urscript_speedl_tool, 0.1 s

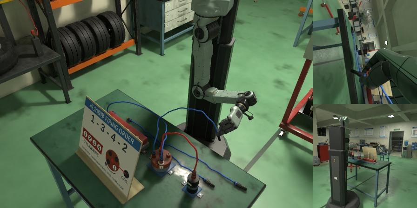R 328 1061 1024, -77 63 -13, -15 -37 -91, 2, tips 20 41 148, 22 71 150, 8 54 76, -13 52 68. Base. Camera 1920, -1 64 77, 100 1 0

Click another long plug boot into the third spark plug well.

speedl(in_tool([-0.152, 0.160, -0.080, 0.20, 0.29, 0.10]), a=5)
rq_move(255)
set_thumb([0.000, 0.000, 0.000])
set_index([0.000, 0.000, 0.000])
set_middle([0.000, 0.000, 0.000])
set_ring([0.000, 0.000, 0.000])
set_base([0.000, 0.000, 0.00])
